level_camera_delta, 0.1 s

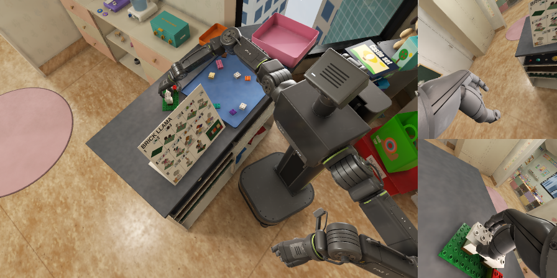R -293 1072 817, 0 100 0, -100 0 -4, 26, tips 13 18 104, 21 57 105, 6 58 105, -9 36 47, -18 35 43. L 181 796 26, 0 100 0, 98 0 21, 30, tips 13 -10 104, 12 -69 105, 5 -37 63, -8 -34 55, -17 -32 50. Base. Camera 1157, -5 89 45, 100 6 0

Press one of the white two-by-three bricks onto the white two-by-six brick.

R500504501500500500485t502521494i498490497m499490497r500500500l500500500 L500500500500500500501t499500501i500500500m500500500r500500499l500500500 B500500500
